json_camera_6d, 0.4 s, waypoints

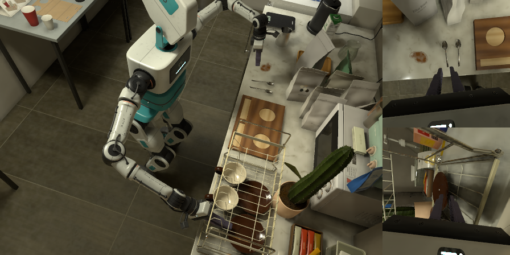R 149 412 1180, 81 52 29, -51 36 78, 20. L 383 -376 1618, 14 61 78, -25 79 -57, 24. Base. Camera 1238, 6 -57 -82
{"right": {"position": [0.149, 0.412, 1.180], "rotation": [-0.299, 0.775, -0.556, -0.509, 0.364, 0.780], "gripper": 0.020}, "left": {"position": [0.383, -0.376, 1.618], "rotation": [0.959, 0.114, -0.259, -0.246, 0.787, -0.566], "gripper": 0.024}, "base": [0.000, 0.000, 0.000]}

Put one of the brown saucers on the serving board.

{"right": {"position": [0.159, 0.417, 1.181], "rotation": [-0.301, 0.774, -0.557, -0.509, 0.364, 0.780], "gripper": 0.020}, "left": {"position": [0.383, -0.376, 1.618], "rotation": [0.961, 0.105, -0.255, -0.237, 0.789, -0.567], "gripper": 0.023}, "base": [0.000, 0.000, -0.001]}
